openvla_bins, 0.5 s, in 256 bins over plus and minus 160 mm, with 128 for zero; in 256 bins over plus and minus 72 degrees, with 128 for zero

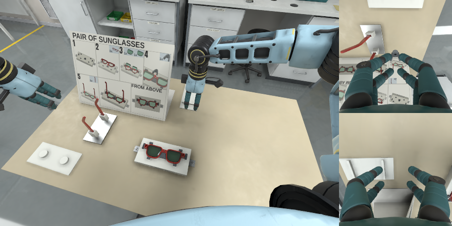R 95 -52 601, 0 58 81, -24 79 -56, 52, tips 19 -34 131, 19 34 131, -19 34 131, -19 -34 131. L -386 -42 472, 6 37 93, -96 -23 15, 14, tips 18 15 131, 19 -15 131, -19 -11 130, -19 12 130. Base. Camera 535, 0 -58 -81

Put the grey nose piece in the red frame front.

128 128 128 128 128 128 119 128 128 128 128 128 128 128 128 128 128 128 128 185 131 97 128 167 184 1 128 128 128 128 128 128 128 128 128 128 128 128 128 128 128
